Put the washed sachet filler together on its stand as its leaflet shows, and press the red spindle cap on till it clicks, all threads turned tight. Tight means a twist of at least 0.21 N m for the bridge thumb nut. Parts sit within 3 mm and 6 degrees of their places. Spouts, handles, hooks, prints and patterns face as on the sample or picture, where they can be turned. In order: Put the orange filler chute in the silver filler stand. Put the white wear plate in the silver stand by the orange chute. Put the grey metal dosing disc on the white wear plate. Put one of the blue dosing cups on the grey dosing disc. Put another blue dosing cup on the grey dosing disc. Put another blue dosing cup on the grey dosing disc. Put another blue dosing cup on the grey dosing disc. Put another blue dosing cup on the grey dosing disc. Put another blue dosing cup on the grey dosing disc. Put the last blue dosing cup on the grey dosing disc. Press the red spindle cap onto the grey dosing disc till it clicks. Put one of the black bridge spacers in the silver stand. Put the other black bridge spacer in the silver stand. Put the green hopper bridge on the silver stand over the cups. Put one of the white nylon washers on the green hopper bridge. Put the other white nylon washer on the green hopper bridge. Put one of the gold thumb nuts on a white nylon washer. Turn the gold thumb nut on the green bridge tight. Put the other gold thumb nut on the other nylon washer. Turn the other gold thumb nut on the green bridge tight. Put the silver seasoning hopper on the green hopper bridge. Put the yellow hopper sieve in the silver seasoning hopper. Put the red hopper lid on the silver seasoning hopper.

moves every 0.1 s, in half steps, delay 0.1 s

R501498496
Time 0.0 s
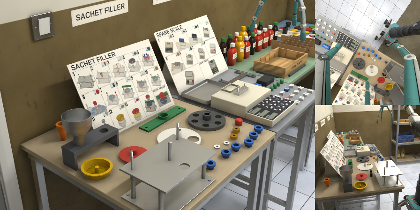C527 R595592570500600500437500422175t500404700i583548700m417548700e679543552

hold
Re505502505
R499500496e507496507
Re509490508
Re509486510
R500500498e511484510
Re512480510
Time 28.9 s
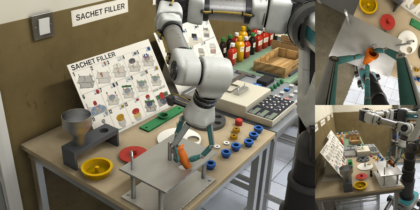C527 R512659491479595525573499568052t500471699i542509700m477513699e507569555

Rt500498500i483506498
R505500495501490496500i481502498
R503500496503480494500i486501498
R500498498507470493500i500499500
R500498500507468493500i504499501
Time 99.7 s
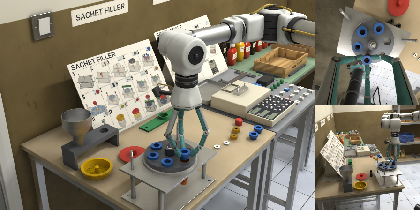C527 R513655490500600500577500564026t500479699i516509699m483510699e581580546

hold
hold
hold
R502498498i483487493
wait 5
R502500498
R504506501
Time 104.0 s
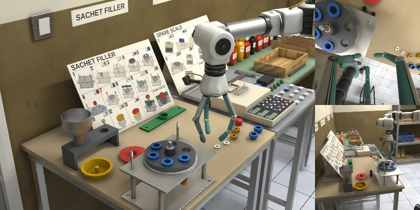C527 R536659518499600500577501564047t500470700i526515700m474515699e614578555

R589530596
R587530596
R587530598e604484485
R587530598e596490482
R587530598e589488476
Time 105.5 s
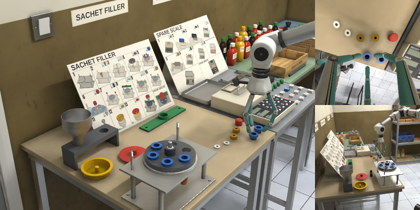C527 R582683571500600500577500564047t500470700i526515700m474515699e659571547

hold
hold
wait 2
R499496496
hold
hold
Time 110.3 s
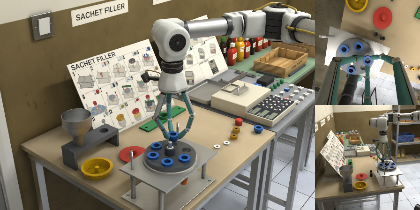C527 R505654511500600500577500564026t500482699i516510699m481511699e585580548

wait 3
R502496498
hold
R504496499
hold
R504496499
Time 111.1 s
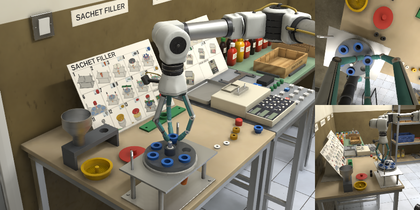C527 R505655511500600500577500564026t500482699i516510699m481511699e585580548

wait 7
R503498496
Rt499512497i481491493
hold
R501498496
hold
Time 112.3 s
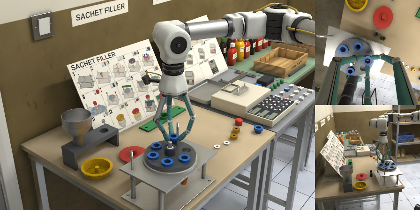C527 R505655512500600500577500564026t500482699i516510699m481511699e586580548

hold
R498502498500500498500
R498506498
R498512498502500498500t499512496m521490493
R498514498502500498500
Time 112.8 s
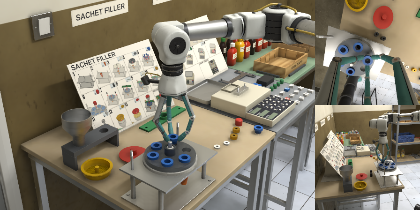C527 R505656511501600500577499564026t500482699i516510699m481511699e585581548

R500516498
R500518498
hold
hold
hold
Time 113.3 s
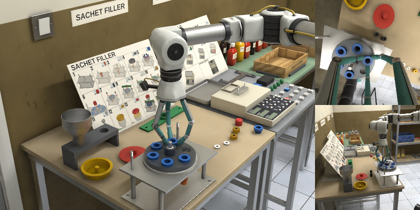C527 R504660512502600501577498564026t500482699i516510699m482511699e584582547

R502498498
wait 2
Rt500506499i490496497m510494497
Rt500501500i499500500m500500501
Rt500499500i501500500m499501500
Rt500498500i501500500m499501500
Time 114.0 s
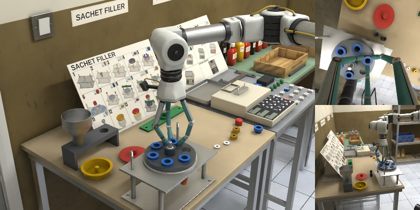C527 R504660512501600501577498564029t500481699i517511699m480512700e584582547

Rt500498500i501501500m499501500
Rt500497500i502501500m498501500
Rt500493500i506503500m495503500
Rt500492500i507503500m494503500
Rt500493500i506503500m495503500
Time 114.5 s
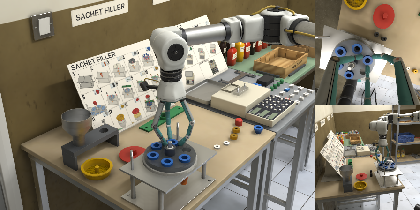C527 R504660512501600501577498564039t500475699i522513699m477514699e584582547

Ri501500500m497502500
Rt500501500i497498499m502499499
Rt500508499i490494498m510494498
R503484496t500513497i484491495m517490495
R502460498t500514497i483490495m518489495
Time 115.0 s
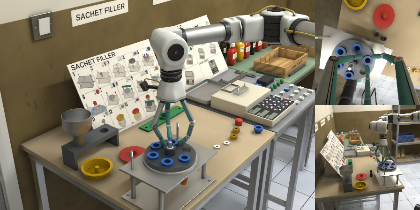C527 R504660512501600501577498564032t500477698i518511698m480512698e584582547

R508434501t500508498i488494496m512493496
R516422511t500501500i497499499m504498499
R535436524t500493502i506504502m496503502
R554464541t500491502i509506502m493505502
R576496557t500491502i509506502m492505502
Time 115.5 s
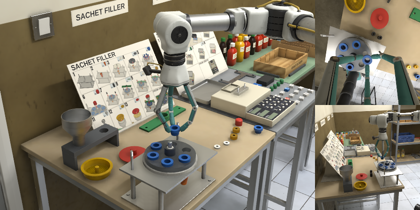C527 R509647515501600501577498564038t500474699i522512699m478512699e589578550

R589514572t500496501i504503501m496503501
R598526579t500499500m499501500
R602532582
R602534582
R604536582500500500500
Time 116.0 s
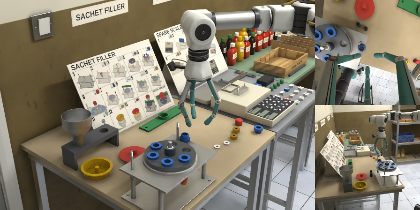C527 R527652530501600501577499564047t500470700i526515700m474515700e608578554

R602536582
R604536582
R602536582
R602536582
R604536582500500500500e598484482
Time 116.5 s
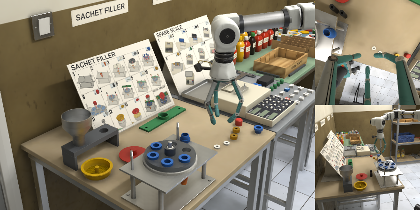C527 R548660549501600501577499564047t500470700i526515700m474515700e633575554

R604534582e591488479
R604534582500500502500
R602536582
R602536582
R602536582
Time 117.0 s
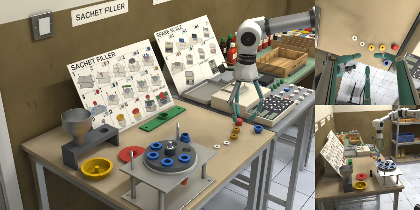C527 R570669567500600500577500564047t500470700i526515700m474515700e652572549

R596538579
R586544569e531502487
R564552551
R540560529
R518552511
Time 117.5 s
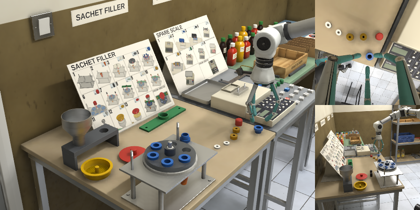C527 R588679582500600500577500564047t500470700i526515700m474515700e662570546

R506532501
hold
hold
hold
hold
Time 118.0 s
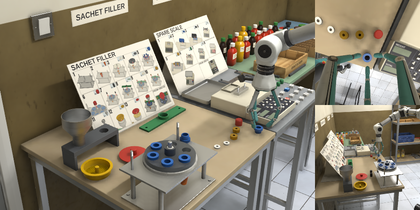C527 R589684583500600500577500564047t500470700i526515700m474515700e660571546

hold
R498496498
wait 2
R499506496
R499514496t500503500i497498500m502498500
R501522496t500505500i495497500m504497500
R500522498t500505500m504497500
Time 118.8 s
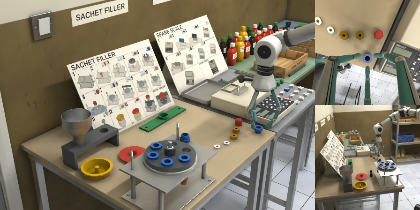C527 R589685583500600500577500564046t500470700i525515700m474515699e660571547

R501514496t500505500i495497500m504498500
Rt500505500i495497500m504498500
Rt500505500i495497500m504498500
Rt500505500i495497500m504498500
Rt500503499i496498499m504498499
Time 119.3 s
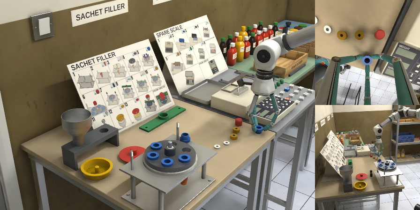C527 R589689583500600500577500564030t500479700i518510700m480511700e658571547

R500498498t500508497i489494496m512493496
Rt500514495i482489493m519489493
Rt500515495i481489492m520488492
R501484496
R501460496t500513496
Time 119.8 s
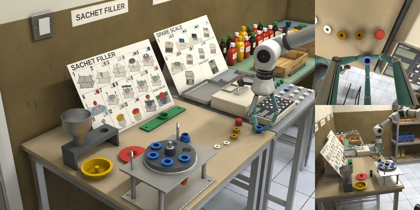C527 R589689583500600500577500564026t500481699i516509699m481511699e658571547

R499432496i482490493
R495408491e524492488
R482406477500498500500e518494491
R459424453e500504500
R437444429500496500500
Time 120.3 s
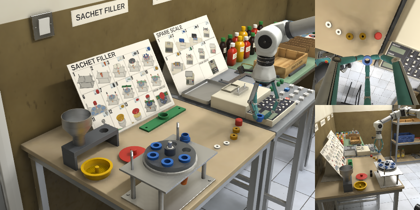C527 R587674581500600500577500564026t500481699i516509699m481511699e663569545

R421460414500494500500
R415466405
R411468400498494500500
R409468400498494500500
R409468400498492500500
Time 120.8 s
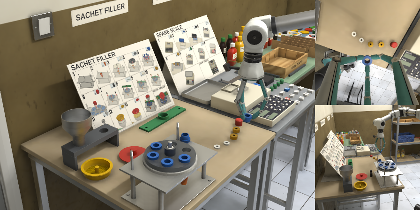C527 R570666563500600500574500567026t500481699i516509699m481511699e657570548

R409468400i481491493
R411468400500494500500
R411468402500494500500
R411468400500494500500
R411468400500494500500
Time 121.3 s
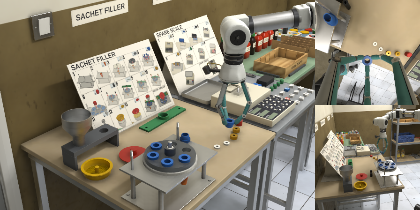C527 R551659542500600500571500570026t500481699i515510699m481510699e640573553

R411468400500494500500
R411466400500494500500
R411468400500494500500e385510499
R411468400500494502500
R413466400500492502500
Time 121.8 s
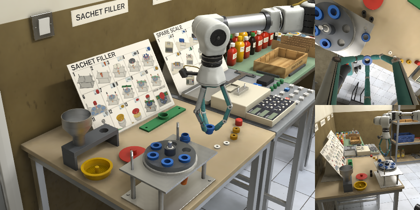C527 R531653521500600500568500573026t500481699i515510699m481510699e615578555

R420472408
R430486419500494500500
R447506439
R470530463
R487536482
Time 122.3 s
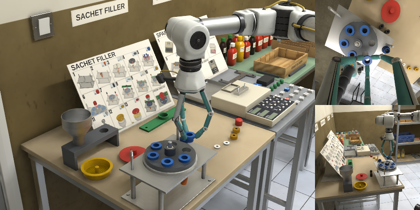C527 R516651504501600500565499576026t500481699i515510699m481510699e592579550

R499526494i482491493m521490492
hold
hold
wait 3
R502498498
hold
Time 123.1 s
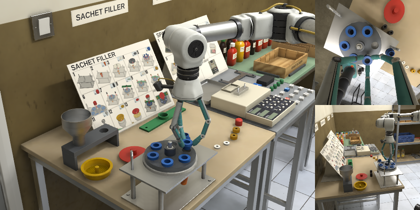C527 R515655503500600500565500576026t500481699i516510699m481511699e590581550

hold
hold
R503498496
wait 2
R500502498500500498500t499512497i481492493m520488492
R498506498501500496500
R498512498
R500514498
R502516498
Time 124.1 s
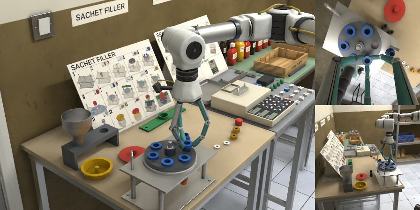C527 R515656503502600500565499576026t500481699i515510699m481510699e589581549

R503516496
hold
R501506496
hold
hold
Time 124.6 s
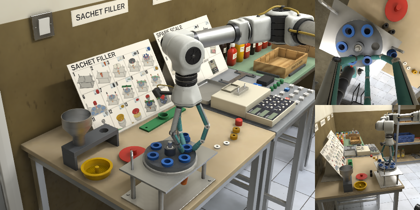C527 R515660503502600500565498576026t500481699i515510699m481510699e588582549

hold
Rt500506498i491495497m511495496
Rt500499500i500500501m501500500
R500498498i501500500m499500500
Rt500499500i501501500m499501500
Rt500498500i502501500m499501500
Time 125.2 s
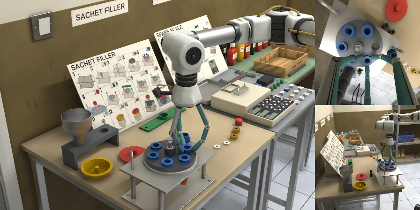C527 R514660503502600500565499576030t500479699i516511699m479512700e588582549

Rt500497500i503502500m498501500
Rt500491500i510505500m494504500
Rt500490500i511505500
Rt500491501i510505501
Ri506503501m501500500
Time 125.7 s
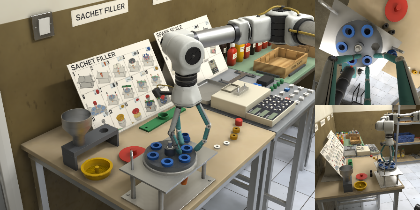C527 R514660503502600500565499576048t500470699i526515699m473515700e588582549

R503498496t500498500i501500500m503499499
R503498496t500507499i490494498m510494498
R505498497t500514496i482490495m516491495
Rt500516496i480489495m517490495
R505496497t500495501i507504502m492505502
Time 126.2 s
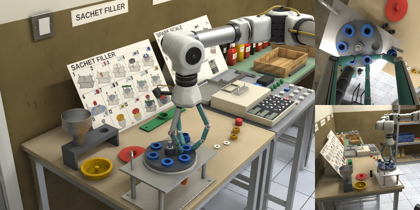C527 R515660503502600500565499576029t500478697i518510697m483510697e588582549

R505496497t500491503i510507503m489507503
R505486497t500490503i511507503m488507503
R504464499502498502500t500497501i504502501m496502501
R507448507503494507500t500501500i499499500m502499500
R512442522504486515500m503498499
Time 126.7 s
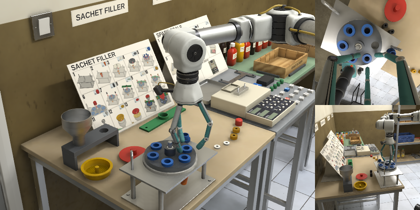C527 R515657503501600501564499577051t500469700i528516700m472516700e589582549

R518454537502480525500
R521468546501474531500
R524482551499472532500
R524488551499470532500
R522490552497468532500
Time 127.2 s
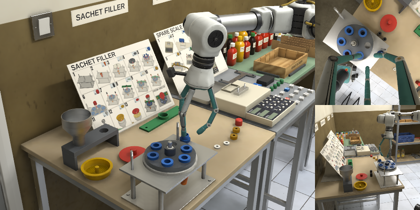C527 R517649512482598500550509586047t500470700i526515700m474515699e605578554

R522492550497468532500
R522496552497466532500
R522498552494466534500
R518510550495468532500
R515532543493474527500
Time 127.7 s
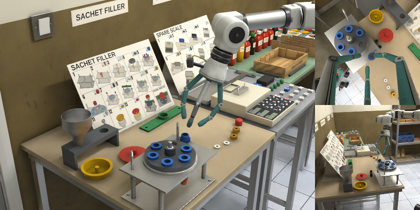C527 R520648523461592490524521595047t500470700i526515700m474515699e631575554

R511550530495480519500
R507560517
R503550507
R502530498
hold
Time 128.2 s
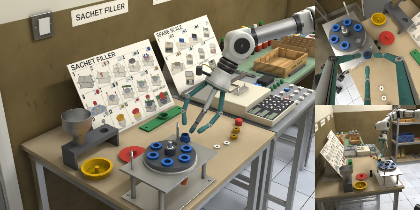C527 R521658528453587483511525596047t500470700i526515700m474515699e641573553

hold
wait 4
R501496496
R499496496
hold
hold
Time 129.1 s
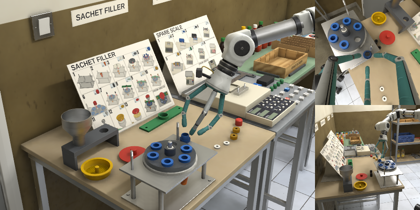C527 R521659528453587483511525596047t500470700i526515700m474515699e640573553

hold
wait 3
R497508495
R491520492t500503500i497498500m502499500
R487530492t500509500i492496500m507496500
R485530491t500502499i497499499m502499499
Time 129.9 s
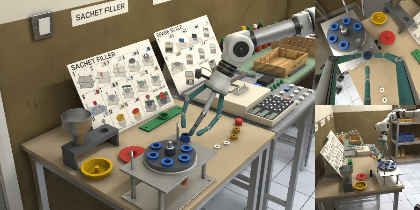C527 R521660528453587483511525596045t500471700i525514700m475514699e639574553

R491520492t500506498i492495498m508495498
Rt500504500i496498500m503498500
Rt500503501i497498501m502499501
Rt500497501i502501501m502499501
Rt500502499i496497498m504498499
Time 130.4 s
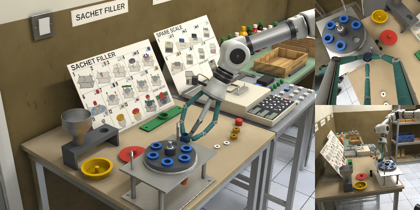C527 R519664527453587483511525596028t500479699i517510700m482510699e636575554

Rt500509497i489493496m510494497
Rt500511497i487492496m511494496
hold
Ri490491496m505497498
Rm504498499
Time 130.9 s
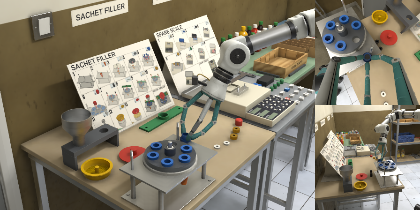C527 R519664527453587483511525596020t500481698i514510699m489506697e636575554

Ri490490496
hold
hold
R501494496
R503490496
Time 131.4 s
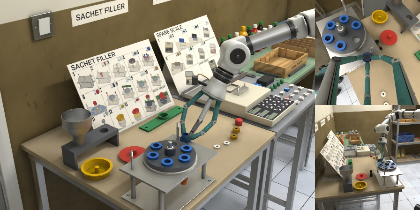C527 R519664527453587483511525596020t500480698i514510699m489506697e636575554

R502484498
R502484498i491489496
hold
hold
hold
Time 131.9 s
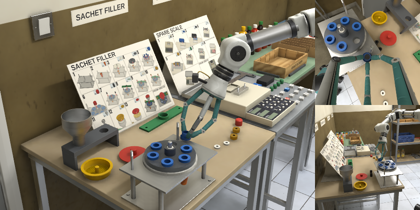C527 R519662527453587483511525596020t500480698i514510699m489506697e637575553

R522492504502506498500
R539488511503512494500i492488496
R544488515505528485500
R534492514506542477500
R518498513505554470500
R508502512506558466500
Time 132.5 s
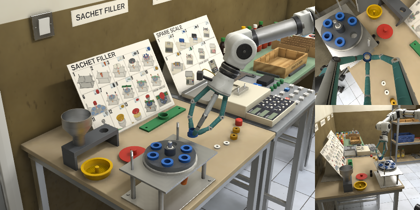C527 R525661530457590491526522594020t500480698i515509699m490506697e640573553

R506502513504560466500
R504504513502560466500
R502504512498558465500
R500506512496556465500e422518505
R500506514493556466500e425510502
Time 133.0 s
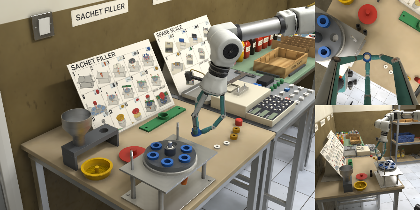C527 R528663534480598505567510574020t500480698i515509699m490506697e626577555

R500506514491554468500i492488496m502499499e432512497
R499506516489554470500e438514496
R501508516485552469500e444516495
R501508518483552471500
R503508519480552472500
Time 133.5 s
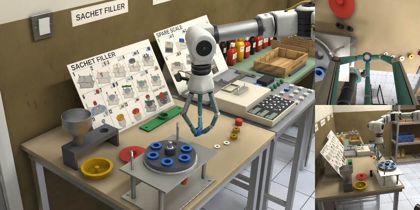C527 R529665538506600500591495542020t500480699i515509699m490506697e611580554

R503508519480550474500
R505510519478550476500
R505512521475548480500
R507514521473548481500m501498500
R507516521472546485500
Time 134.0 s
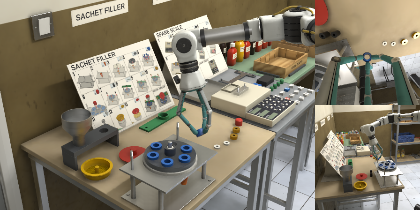C527 R531668541522595476598479505020t500480699i515509699m490506697e602585553

R509516520472546487500
R509518520471546489500
R509518518469546493500
R510522516468544495500
R512524516468544497500
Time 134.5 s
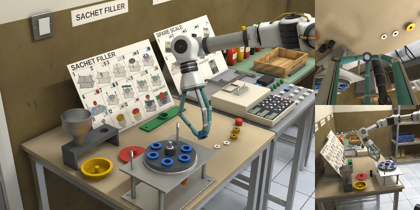C527 R532671544518586452593469480020t500480699i515509699m490506698e602588552

R512526514467542501500
R512530514469542503500
R512532512468542507500
R513534508470542509500
R513536506472538510500
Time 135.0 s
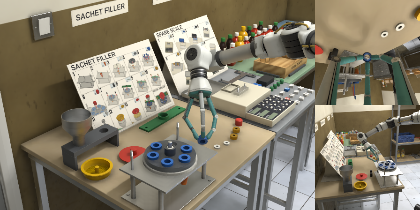C527 R532677546500571430584462461020t500480699i515509699m490506698e605595551

R511540506478534511500
R508540503485522508500
R506536499493512505500
R503524496
R503510496500502500500t501508498i491489495m501498499
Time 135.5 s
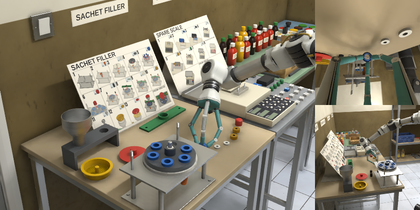C527 R533684547480559422576459450020t500480699i515509699m490506698e610602550

hold
hold
hold
hold
R503500496
R503504496t500506499i494492498m501499500
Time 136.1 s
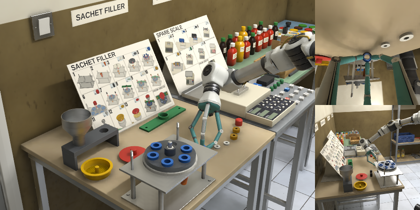C527 R533686548479559422576459449020t500480699i514509698m489506697e609603550

Rt500502500i498497499m500499500
Rt500499500i501500500m499500500
Ri501501500m499501500
Rt500499500i502501500m498501500
Rt500498500i503501500m498502500
